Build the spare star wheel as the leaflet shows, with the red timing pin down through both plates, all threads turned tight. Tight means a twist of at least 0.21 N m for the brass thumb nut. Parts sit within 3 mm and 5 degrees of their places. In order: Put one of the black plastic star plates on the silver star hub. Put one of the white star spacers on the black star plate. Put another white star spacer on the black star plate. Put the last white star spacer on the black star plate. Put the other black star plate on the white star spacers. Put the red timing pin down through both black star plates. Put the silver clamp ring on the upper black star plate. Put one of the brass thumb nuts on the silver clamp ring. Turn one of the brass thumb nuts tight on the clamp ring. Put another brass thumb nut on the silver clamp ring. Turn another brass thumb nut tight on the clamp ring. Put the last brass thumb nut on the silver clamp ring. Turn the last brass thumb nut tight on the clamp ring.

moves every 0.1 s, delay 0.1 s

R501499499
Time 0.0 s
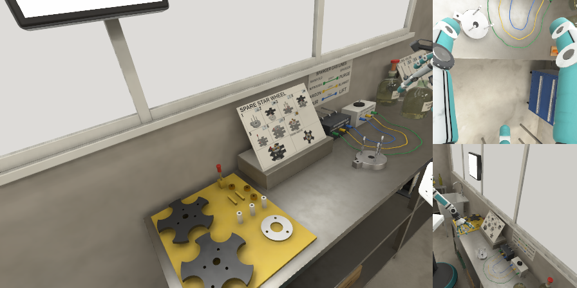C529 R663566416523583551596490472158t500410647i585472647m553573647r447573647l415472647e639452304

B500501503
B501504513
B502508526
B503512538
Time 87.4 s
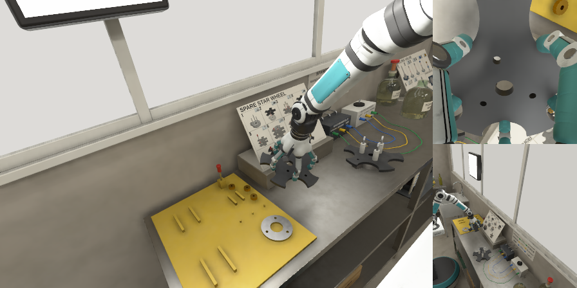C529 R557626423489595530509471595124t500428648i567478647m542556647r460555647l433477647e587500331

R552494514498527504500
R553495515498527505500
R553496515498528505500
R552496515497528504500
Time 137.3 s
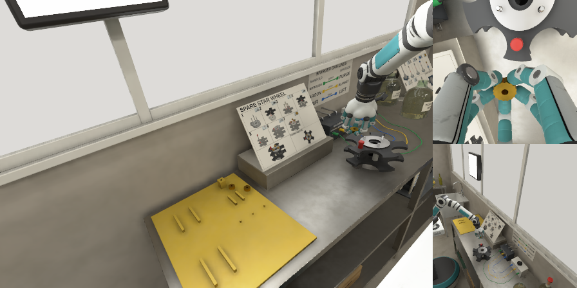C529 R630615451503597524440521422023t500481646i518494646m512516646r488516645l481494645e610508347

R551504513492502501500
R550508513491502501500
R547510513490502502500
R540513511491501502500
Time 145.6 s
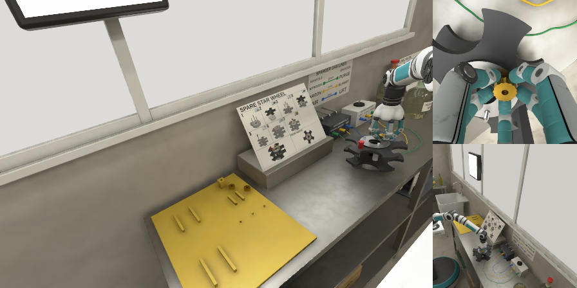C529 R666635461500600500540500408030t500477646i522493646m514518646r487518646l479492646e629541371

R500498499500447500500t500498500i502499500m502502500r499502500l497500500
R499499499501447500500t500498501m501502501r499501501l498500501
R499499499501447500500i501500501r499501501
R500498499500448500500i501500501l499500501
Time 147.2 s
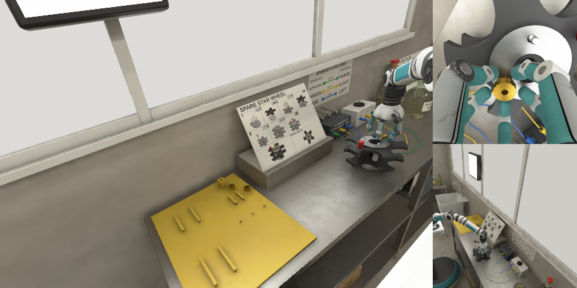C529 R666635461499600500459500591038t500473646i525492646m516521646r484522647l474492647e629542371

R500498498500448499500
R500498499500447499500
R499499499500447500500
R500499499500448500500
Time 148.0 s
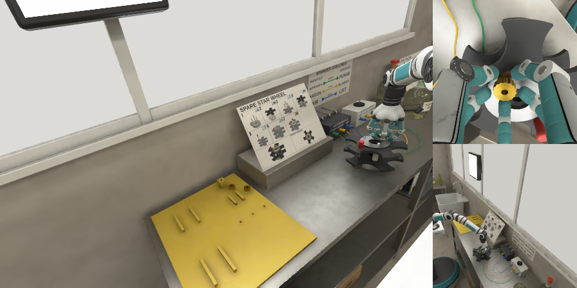C529 R666634461500600500413500450038t500473646i525492646m516521646r484522647l474492647e629541371

R500500499500451500500
R500498499500469500500
hold
hold
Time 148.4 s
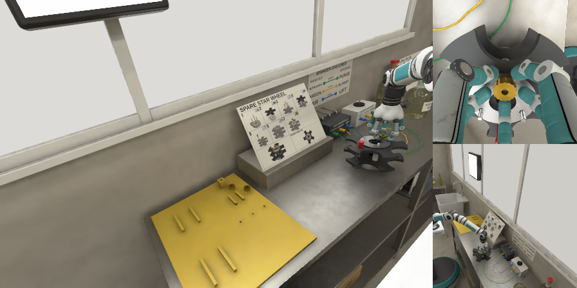C529 R666635461500600500445500416038t500473646i525492646m516521646r484522647l474492647e629542371

R500499498501500500500
hold
hold
R499499499500502500500t500501500i499501500m499499500r502498500l502501500
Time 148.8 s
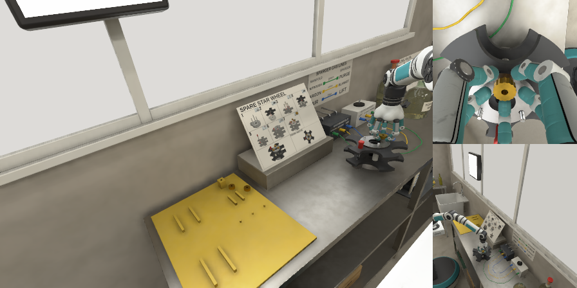C529 R666635461500600500445500416038t500473646i525492646m516521646r484522647l474492647e629541370

R499499499500503500500t500505500i496502500m497497500r504496500l505502500
R499499498500505500500r504495500
R500499498500509500500t500505500i495501500m497496500l505502500
R500498499500521500500t500503499i496501498m497497498r503496498l505501498
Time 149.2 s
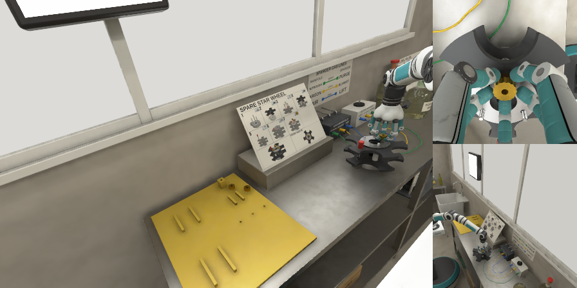C529 R666635461500600500440500420030t500478647i522493647m514519646r487518647l478493647e629541371

R500499499500534500500t500512494i483505491m489486491r511485490l518506490
R500499499500544500500t500517491i477507486m486481486r515479485l524507485
R500498498500550500500t500518490i476508485m485480485r515478484l525508484
R500497498500552500500t500519488i474509483m484478483r516477481l526508482
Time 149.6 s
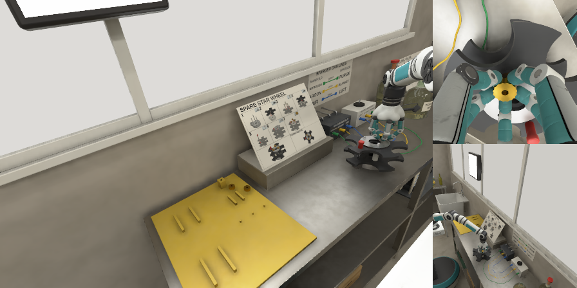C529 R666635461500600500408500462022t500481646i519494645m511516645r489515646l482494645e629541371

R500497498500553500500t500519489m485479484r516477482l526508483
R500497498500553500500t500518489i476508484r515478482l525508483
R499497498500553500500
R499497498500553500500m486480485r515478483l525508484
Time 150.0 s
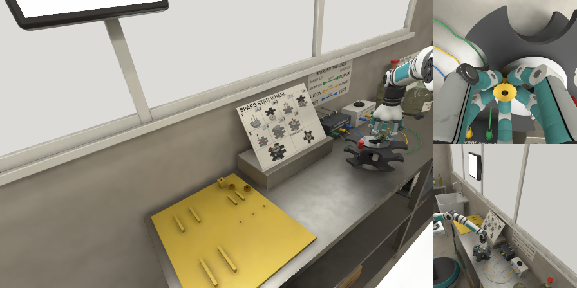C529 R666635461500600500408500539022t500481645i518494645m511516645r489515646l482494645e629541371

R500497498500552500500
R500497498500552500500
R499497498500553500500
R499497498500553501500
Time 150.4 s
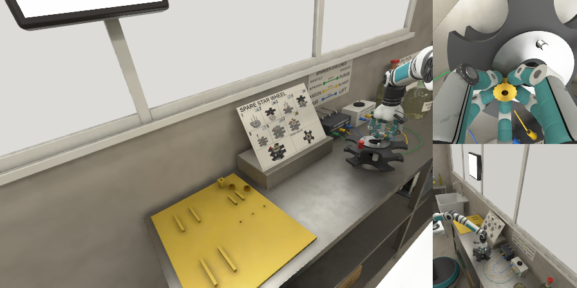C529 R666635461500600500462500593022t500481645i518494645m511516645r489515646l482494645e629541371

R499497498500553501500t500517490i477508485r515479483l524508484
R499497498500553500500
R499497498500553500500
R499497499500553500500
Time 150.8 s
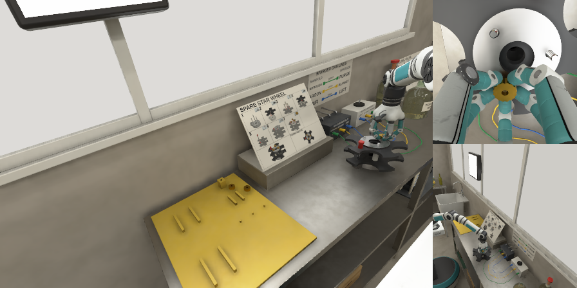C529 R666635461500600500539500592022t500481645i518494645m511516645r489515646l482495645e629541371

R499497499500552500500
R499497499500552500500
R499497499501553500500
R499497498501553500500
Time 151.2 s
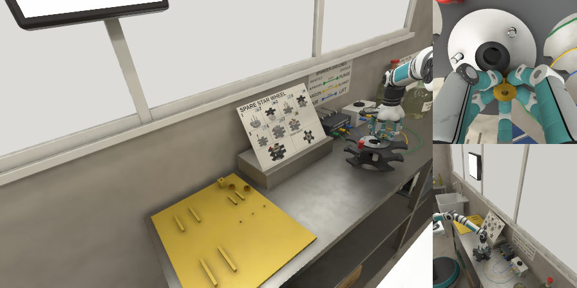C529 R666635461500600500593500537022t500481645i518494645m511516645r489515646l482495645e629541371

R500497498500553500500
R500497499500553501500
R499497499500553500500
R499497499500552500500
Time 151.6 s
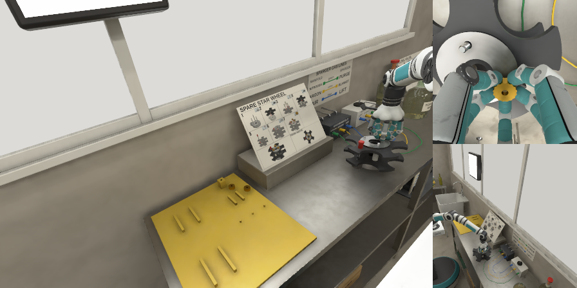C529 R666635461500600500592500460022t500481645i518494645m511516645r489515646l482495645e629542371

R499497499501552500500i477507485m487480485r514479484
R500497499501553500500
R500497499500553500500
R500497499500553500500
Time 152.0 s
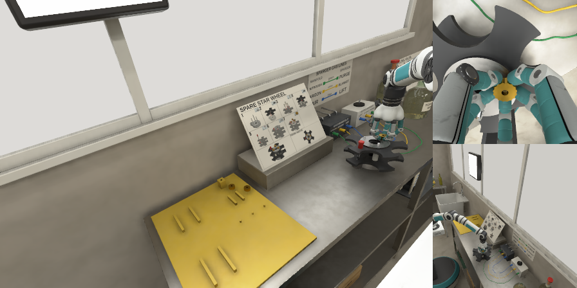C529 R666635461500600500536500407022t500481645i518494645m511515645r489515646l482495645e629541371

R500496499500549500500
R500496499500531500500
Rm486481486l523507485
hold
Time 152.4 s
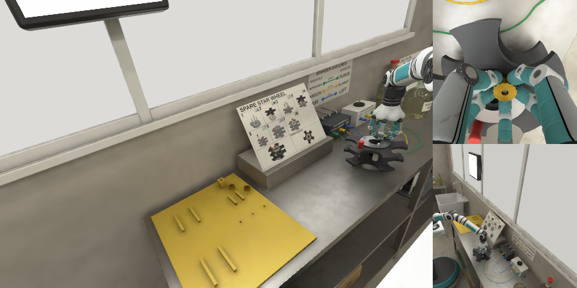C529 R666635461499600500480500402022t500481645i518494645m511515645r489515646l482495645e629542371

hold
R500497498500499500500t500509495i488504493m493490493r507489493l513504493
R500497498500497500500t500499500i499500500m500499500r501500500l501500500
R500497499500495500500i501500500m501500500r500501500l499500500
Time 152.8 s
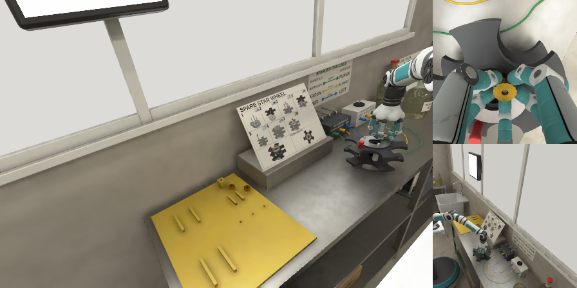C529 R666635461499600500482500402024t500480646i519494645m511516645r489516646l481494646e629542371

R499497499500491500500m501500500
R499498498501479500500t500500499i500499499m501500499r500500499l500500499
R500498498501466500500t500499499i501499499r500500499l499500499
R500499498500456499500t500496499i503498499m502502499r498503499l497499499
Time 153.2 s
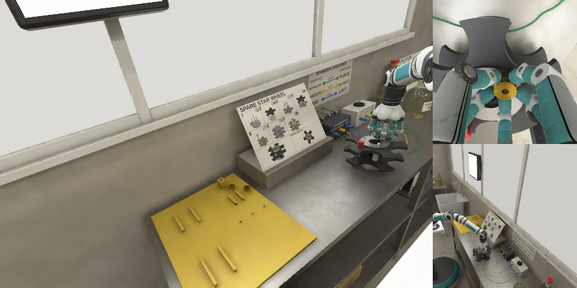C529 R666635461499600501505501400027t500479645i521494645m513518645r488517646l480493646e629541371

R500500498500450499500t500496500l496500499
R499499499500448500500m502502500
R499499499500447500500t500499501i501500501m501502501r498502501l497499501
R499499498500447500500t500499501i502500501m501502501r498502501
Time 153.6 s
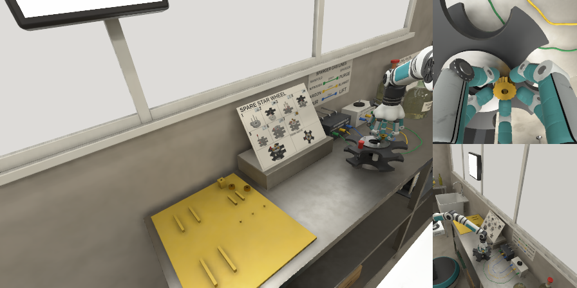C529 R666635461500600500571500430033t500475645i523492645m514519645r486520645l476493645e629541371

R500499498500448500500t500499501i502500501m501502501
R500498499500448500500i502500501l499499501
R500499499500447500500t500499501m501501501
R500499499500447500500
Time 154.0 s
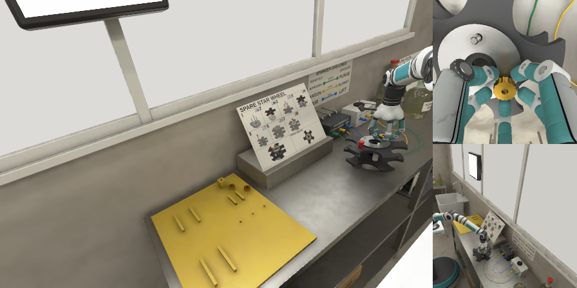C529 R666635461500600500600500501036t500474646i525492646m515521646r484521646l475492646e629541371

R500499498500447500500
R500498498500448500500
R500498499500448500500
R500498499500447500500
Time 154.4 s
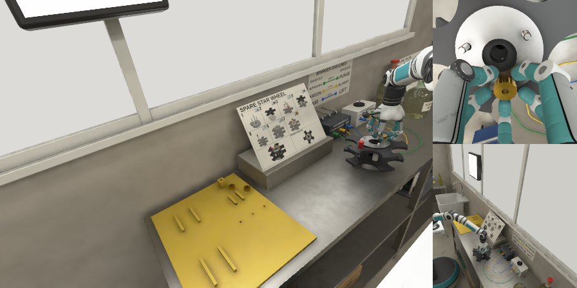C529 R666635461500600500570500572038t500473647i526492646m516522647r484521646l475492647e629541371

R499499499500447500500
R499499499500448500500
R499499499500448500500
R500498498501447500500
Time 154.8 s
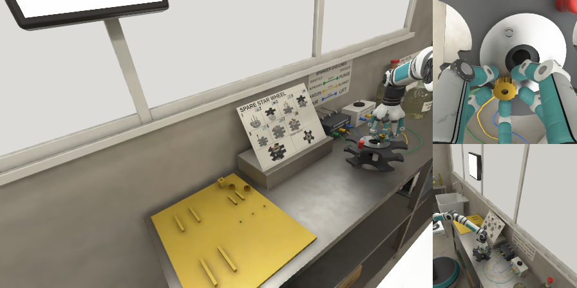C529 R666635461500600500489500599038t500473647i526492646m516522647r484521646l475492647e629542371

R500498498501447500500
R500498498500448500500
R500499499500448500500
R500499499500447500500
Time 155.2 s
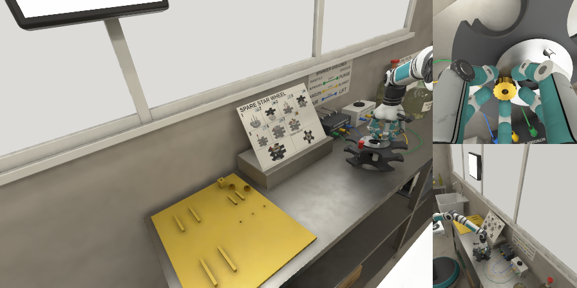C529 R666635461500600500428500569038t500473647i526492646m516522647r484521646l475492647e629541371

R500499499500447500500
R499499499500447500500
R499499499501448500500
R500498498501448500500
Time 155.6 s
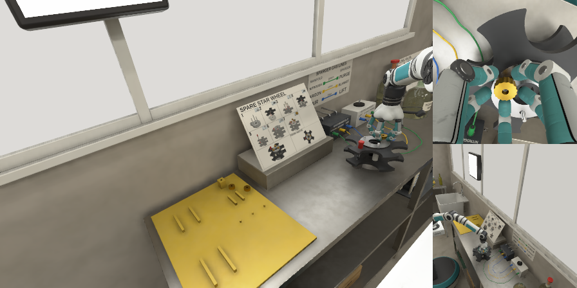C529 R666635461499600500401499488038t500473647i526492646m516522647r484521646l475492647e630542371

R500498498500447499500
R500498499500447499500
R499499499501451500500
R500499498501470500500
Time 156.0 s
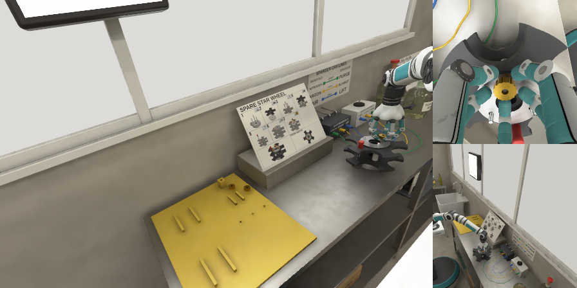C529 R666635461500600500431500428038t500473647i526492646m516522647r484521646l475492647e629542371

R500498498500489500500
hold
hold
R500499499500502500500t500502500i499500501m499499500r500499501l502501500
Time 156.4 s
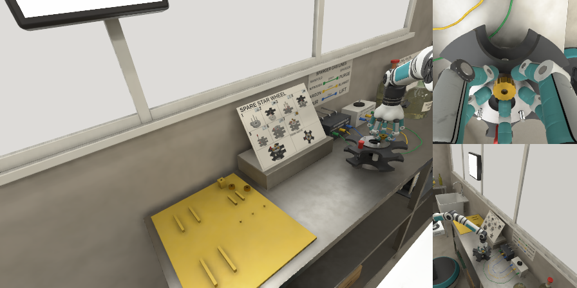C529 R666635461500600500445500416038t500473647i526492646m516522647r484521646l475492647e629541371

R500499499500503500500t500506500i496501501m497496500r502497501l505502500
R500499499500505500500i496501500
R500498499500509500500t500505500i494502500m497496500r504495500l505502500
R499498498501521500500t500504498i494502497m497496498r504495497l505502498
